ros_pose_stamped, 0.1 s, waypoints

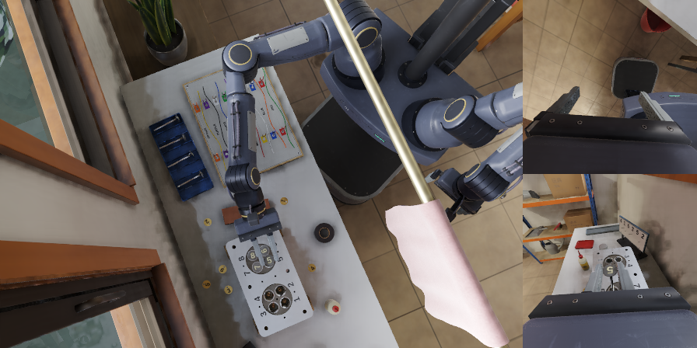R 682 61 235, 43 81 -41, 89 -47 0, 26. L 232 290 214, 0 0 -100, 0 -100 0, 110. Base. Camera 690 42 1365, -14 -13 -98, -69 72 0
right_pose: {position: {x: 0.6817, y: 0.0608, z: 0.2354}, orientation: {x: -0.718, y: -0.434, z: -0.466, w: 0.280}}
right_gripper: {position: 0.0265}
left_pose: {position: {x: 0.2323, y: 0.2897, z: 0.2141}, orientation: {x: 1.000, y: 0.000, z: -0.001, w: 0.000}}
left_gripper: {position: 0.1100}
base: {forward: 0.0000, left: 0.0000, turn_left: 0.000}

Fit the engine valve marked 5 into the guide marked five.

right_pose: {position: {x: 0.6835, y: 0.0666, z: 0.2277}, orientation: {x: -0.714, y: -0.422, z: -0.481, w: 0.284}}
right_gripper: {position: 0.0005}
left_pose: {position: {x: 0.2320, y: 0.2893, z: 0.2140}, orientation: {x: 1.000, y: 0.000, z: -0.001, w: 0.000}}
base: {forward: 0.0004, left: 0.0000, turn_left: 0.001}
